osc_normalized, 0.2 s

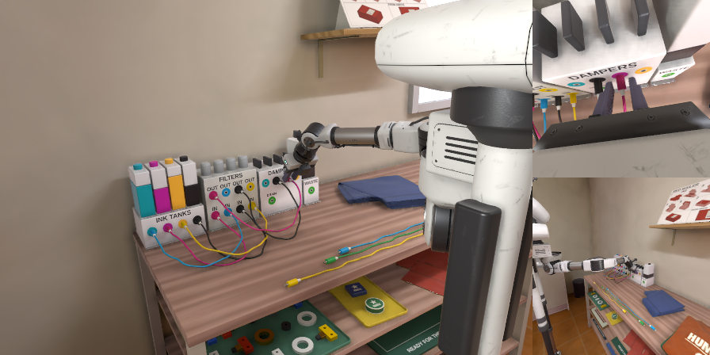R 976 -151 129, 66 0 -75, 1 -100 1, 27. Base. Camera -79 507 532, 84 -45 -31, -49 -87 -6

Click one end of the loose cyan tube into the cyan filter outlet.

[-0.096, -0.002, 0.111, 0.000, 0.000, 0.028, 0.51, 0.000, 0.000, 0.000]
